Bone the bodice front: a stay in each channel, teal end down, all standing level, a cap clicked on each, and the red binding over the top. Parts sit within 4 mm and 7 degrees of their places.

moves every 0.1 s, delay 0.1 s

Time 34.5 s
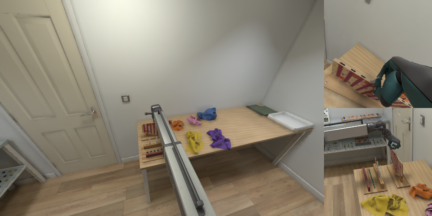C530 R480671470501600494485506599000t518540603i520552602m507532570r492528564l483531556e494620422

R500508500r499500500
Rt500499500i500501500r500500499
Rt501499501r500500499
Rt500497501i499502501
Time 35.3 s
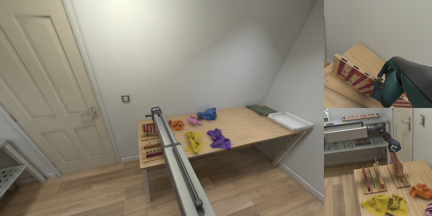C530 R480674470501600494485506599002t517531604i518563605m507533575r492529569l483531560e494622422

R501487500t500502500r500502505l500501508
R503478496m500503505r500502504
R511475486r500501503l500501506
R520479476m499501503l500501502
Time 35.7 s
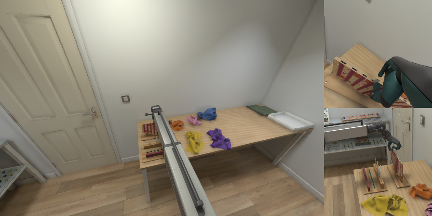C530 R481667469501600494485506599003t517531604i518564605m507535584r492532576l482532568e496615419

R527490468r500500501l500501502
R530502464r500499501
R530511464
R529515465l500500501
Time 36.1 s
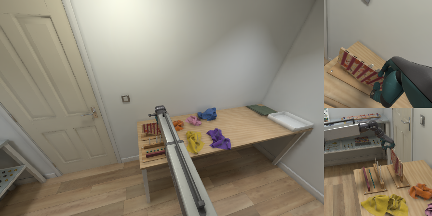C530 R493664454501600495485505599003t517532604i518564605m506536586r492532578l482533570e507615404

R527517468
R524516472
R518512479
R511508487
